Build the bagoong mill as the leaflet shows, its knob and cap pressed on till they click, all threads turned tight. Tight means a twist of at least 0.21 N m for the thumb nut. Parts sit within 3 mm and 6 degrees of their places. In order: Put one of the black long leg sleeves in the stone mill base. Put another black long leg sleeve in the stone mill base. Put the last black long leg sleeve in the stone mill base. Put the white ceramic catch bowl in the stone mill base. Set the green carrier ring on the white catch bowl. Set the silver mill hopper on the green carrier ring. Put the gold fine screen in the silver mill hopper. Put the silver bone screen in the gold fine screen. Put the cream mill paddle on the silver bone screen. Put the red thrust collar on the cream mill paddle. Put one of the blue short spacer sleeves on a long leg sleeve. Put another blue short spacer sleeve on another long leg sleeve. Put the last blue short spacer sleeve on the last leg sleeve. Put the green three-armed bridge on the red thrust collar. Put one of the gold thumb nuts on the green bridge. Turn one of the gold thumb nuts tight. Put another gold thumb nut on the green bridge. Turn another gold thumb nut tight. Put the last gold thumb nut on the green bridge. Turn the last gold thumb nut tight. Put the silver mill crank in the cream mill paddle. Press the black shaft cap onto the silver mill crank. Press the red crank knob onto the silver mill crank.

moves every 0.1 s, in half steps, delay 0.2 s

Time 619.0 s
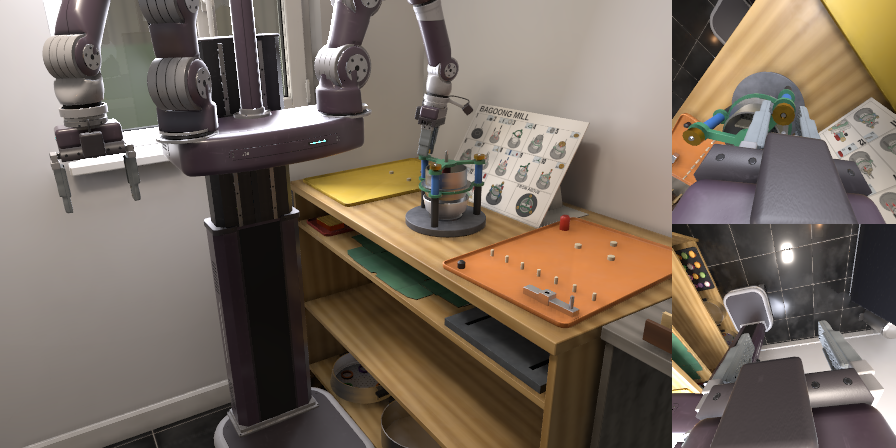C522 R401574466500600501412500453094e412464510 L556600629480598499521505598038e543482610

hold
L498500498500502500462
hold
hold
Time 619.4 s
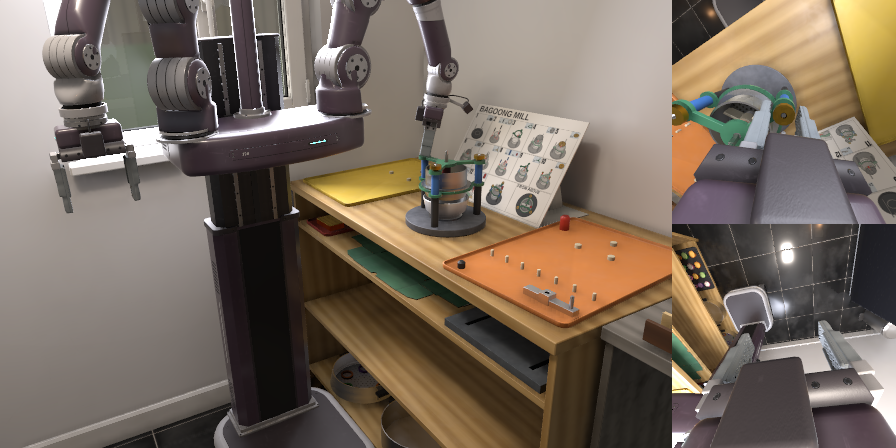C522 R401574466500600501412500453094e412464510 L556600629480598499517504599038e543482610

hold
L500498498494522501500
L500498498486564501500
L500498498480592500500
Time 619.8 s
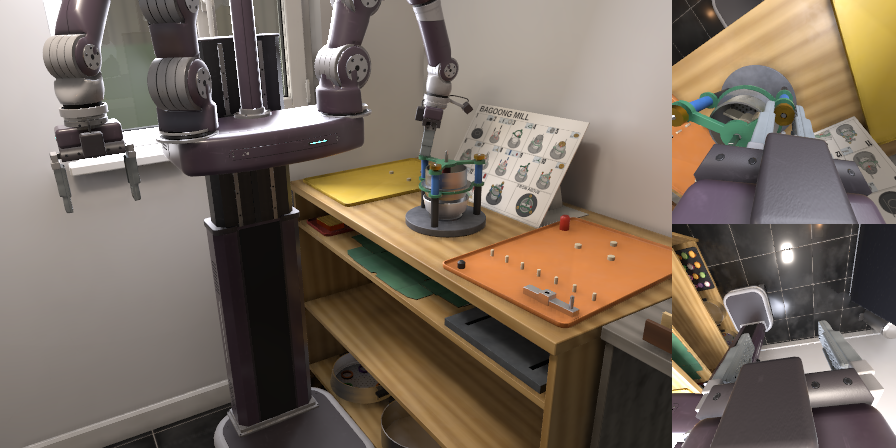C522 R401574466500600501412500453094e412464510 L556600629480598500524505597027e543482610

L500500498478598501500
L500500500478598501500
L500500500478600501500
L500500500478600501500
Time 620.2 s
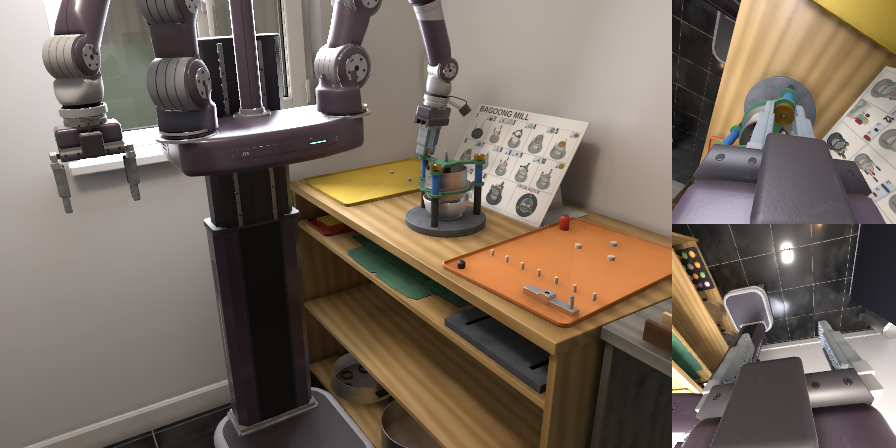C522 R400574466500600501412500453094e412464510 L556600629480598500582517555028e543482610

L500500500480600500500
L500500500480600500500
L500500500480600500500
L502500500480600500500
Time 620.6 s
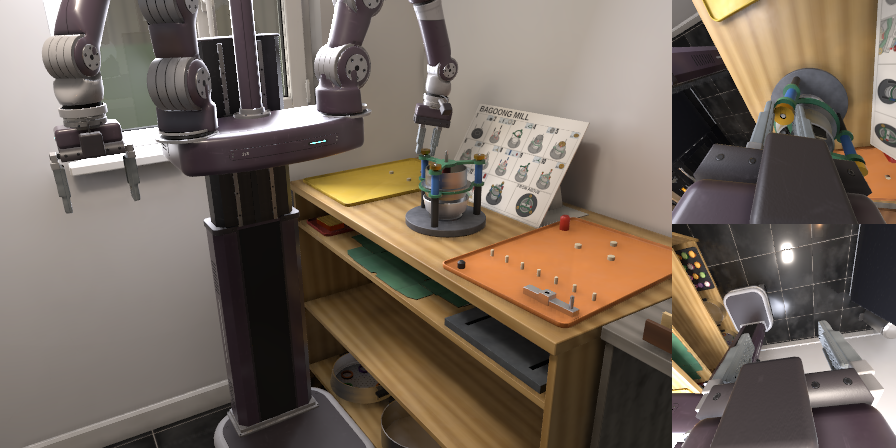C522 R400574466500600501412500453094e412464510 L556600629480598499596519479028e544481611

L502500500480600500500
L502500500479600498500
L502500500479598498500
L502500498479600498500
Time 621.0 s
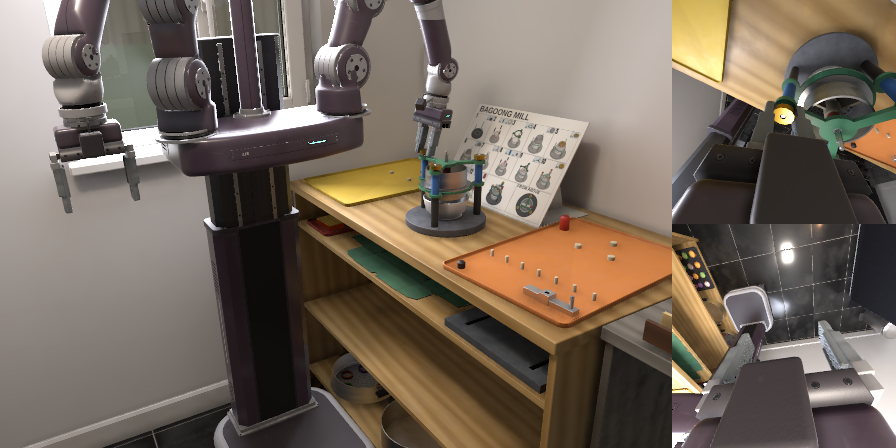C522 R400574466500600501412500453094e412464510 L556600629480598499554510416028e544481612

L502500498479600498500
L502498498480600500500
L502498498479600498500
L502500498477600499500
